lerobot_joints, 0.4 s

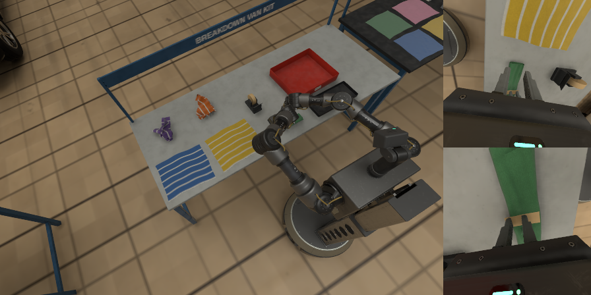R joints 103 -12 -124 49 -69 32 63, 628 -12 28, 1 1 -100, -100 -1 -1, 20. L joints 123 19 -118 104 -65 11 84, 568 158 141, 26 0 -97, 97 1 26, 28. Torso joints 605. Base. Camera 15 696 1407, 43 -15 -89, -48 -87 -9
{"right_j1.pos": 102.5, "right_j2.pos": -11.8, "right_j3.pos": -123.6, "right_j4.pos": 49.1, "right_j5.pos": -68.9, "right_j6.pos": 32.5, "right_j7.pos": 63.0, "right_grip.pos": 18, "left_j1.pos": 123.0, "left_j2.pos": 19.3, "left_j3.pos": -117.6, "left_j4.pos": 103.8, "left_j5.pos": -65.3, "left_j6.pos": 11.4, "left_j7.pos": 83.8, "left_grip.pos": 26, "t1.pos": 605.4, "forward.pos": 0.0, "left.pos": 0.0, "turn_left.pos": 0.0}

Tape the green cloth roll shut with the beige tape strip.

{"right_j1.pos": 102.6, "right_j2.pos": -11.7, "right_j3.pos": -123.4, "right_j4.pos": 49.5, "right_j5.pos": -69.0, "right_j6.pos": 32.2, "right_j7.pos": 63.1, "right_grip.pos": 18, "left_j1.pos": 123.0, "left_j2.pos": 19.3, "left_j3.pos": -117.6, "left_j4.pos": 103.7, "left_j5.pos": -65.3, "left_j6.pos": 11.5, "left_j7.pos": 83.7, "left_grip.pos": 26, "t1.pos": 605.0, "forward.pos": -0.1, "left.pos": 0.0, "turn_left.pos": 0.0}
